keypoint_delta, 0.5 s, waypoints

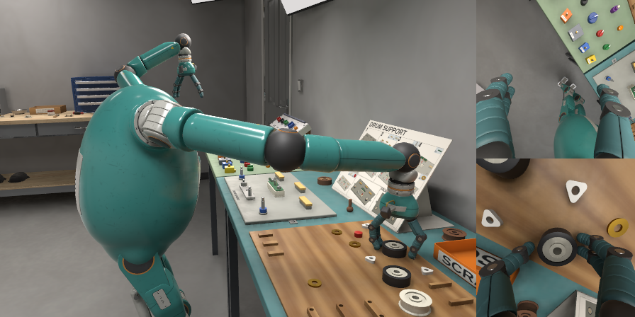R 384 453 859, -1 100 0, -73 -1 68, 65, tips 0 -42 145, 12 40 146, -12 40 146. L -234 120 1758, 4 100 3, 86 -2 -50, 126, tips 0 75 145, 12 -74 147, -12 -74 147. Base. Camera 469, -1 24 97, 100 2 0

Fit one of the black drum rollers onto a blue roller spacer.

R501509501477500520519500480t500527494i500479497m500479497 L503500500500501500500501500 B500500500
